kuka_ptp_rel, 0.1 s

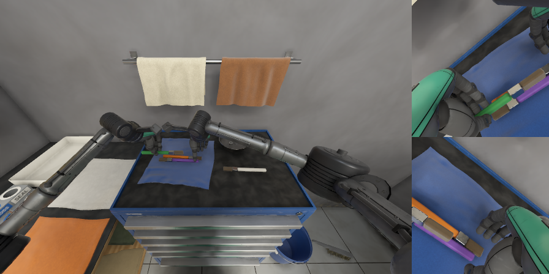R joints 70 15 -75 86 42 -82 68, 528 44 157, -11 5 -99, 99 0 -11, 50, tips 15 15 124, 21 79 125, 4 80 125, -13 80 122, -28 82 109. L joints 34 43 -27 110 41 -79 30, 520 203 181, 0 -8 -100, -99 12 -1, 7, tips 15 -35 124, 21 -56 126, 4 -56 124, -13 -55 121, -27 -52 109. Torso joints 360. Base. Head 0 36. Camera 100 0 579, 79 0 -61, 0 -100 0

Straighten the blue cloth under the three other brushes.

R: PTP_REL {A1 -0.82, A2 2.44, A3 0.45, A4 3.74, A5 -0.48, A6 -0.22, A7 1.57}
R: GRIP(42.6)
R: SET_thumb({thumb_x -0.1, thumb_y 7.2, thumb_z 0.0})
R: SET_index({index_x 0.0, index_y -5.0, index_z 0.0})
R: SET_middle({middle_x 0.0, middle_y -6.0, middle_z 0.0})
R: SET_ring({ring_x 0.0, ring_y -6.1, ring_z 0.0})
R: SET_little({little_x -0.1, little_y -6.4, little_z -0.4})
L: PTP_REL {A1 -0.05, A2 -0.29, A3 -0.33, A4 0.55, A5 -0.53, A6 -0.33, A7 0.60}
L: GRIP(0.0)
